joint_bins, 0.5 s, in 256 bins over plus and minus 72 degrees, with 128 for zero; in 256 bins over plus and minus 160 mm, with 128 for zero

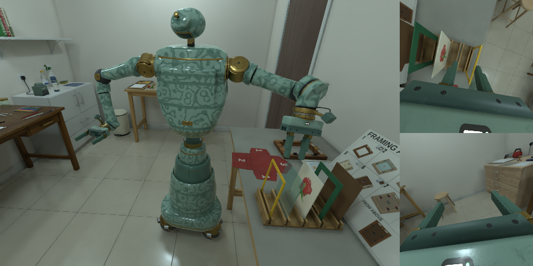R joints -26 79 -50 94 66 93 139, 283 -541 70, 99 -14 -7, -14 -99 -1, 110. L joints 47 69 -30 99 108 -105 65, 495 444 245, 31 -8 -95, 18 -97 14, 40. Torso joints 367. Base. Camera 1053 225 573, -88 -15 -45, -18 98 2

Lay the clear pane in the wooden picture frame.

128 128 128 128 128 128 128 255 129 128 128 126 124 126 121 92 128 128 128 128
